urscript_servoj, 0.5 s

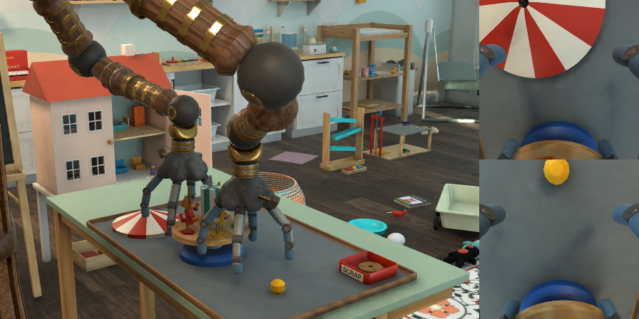R joints 48 61 -126 106 50 -71 -69, 484 -151 68, -1 -2 -100, -81 58 0, 182, tips 0 -100 179, 99 0 179, 2 101 178, -102 1 178. L joints 57 50 -125 111 40 -83 -54, 435 137 68, -3 4 -100, 57 82 2, 181, tips 0 100 179, 100 0 179, 3 -101 178, -100 -1 179. Torso joints 524. Camera -140 -1477 679, 40 88 -26, 91 -42 -1
servoj([0.8359, 1.0699, -2.1970, 1.8575, 0.8662, -1.2306, -1.1962]) # right
rq_move(18) # right
set_thumb([0.000, -0.100, 0.179]) # right
set_index([0.099, 0.000, 0.179]) # right
set_middle([0.002, 0.101, 0.178]) # right
set_ring([-0.102, 0.001, 0.178]) # right
servoj([1.0015, 0.8695, -2.1731, 1.9383, 0.7037, -1.4428, -0.9345]) # left
rq_move(19) # left
set_thumb([0.000, 0.100, 0.179]) # left
set_index([0.100, 0.000, 0.179]) # left
set_middle([0.003, -0.101, 0.178]) # left
set_ring([-0.100, -0.001, 0.179]) # left
set_torso([0.524])

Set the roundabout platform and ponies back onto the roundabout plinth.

servoj([0.8642, 1.0861, -2.2132, 1.8627, 0.8739, -1.2040, -1.2267]) # right
rq_move(38) # right
set_index([0.100, 0.000, 0.179]) # right
set_middle([-0.032, 0.089, 0.176]) # right
set_ring([-0.089, 0.033, 0.177]) # right
servoj([1.0403, 0.8950, -2.2061, 1.9589, 0.7030, -1.4133, -0.9496]) # left
rq_move(33) # left
set_index([0.099, 0.000, 0.179]) # left
set_middle([-0.034, -0.090, 0.176]) # left
set_ring([-0.091, -0.030, 0.177]) # left
